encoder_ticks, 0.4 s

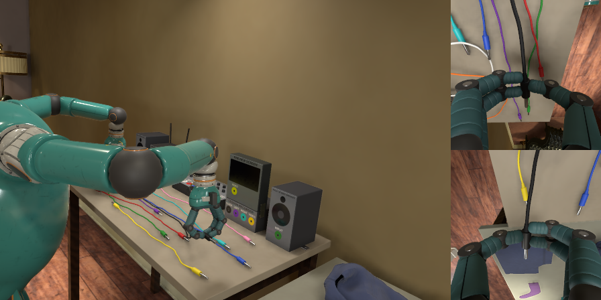R joints 48 93 -40 113 89 -91 36, 374 -441 122, 0 -14 -99, 100 -3 1, 5, tips 0 -11 128, 12 11 130, -12 12 130. L joints 80 71 -68 110 89 -93 53, 426 282 117, -1 14 -99, -100 6 2, 6, tips 0 11 129, 12 -11 130, -12 -11 130. Torso joints 486. Base. Camera -163 -1082 554, 66 72 -22, 75 -65 9
2596,3109,1592,3332,3056,1014,2458,5,0,-11,128,12,11,130,-12,12,130,2960,2861,1270,3303,3061,985,2648,6,0,11,129,12,-11,130,-12,-11,130,486,0,0,2048

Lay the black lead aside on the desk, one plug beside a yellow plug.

2627,3061,1595,3457,3057,966,2605,0,0,4,118,12,-2,122,-12,-3,122,2893,3051,1288,3380,3087,1034,2552,0,0,-5,117,12,2,122,-12,3,122,486,0,0,2048
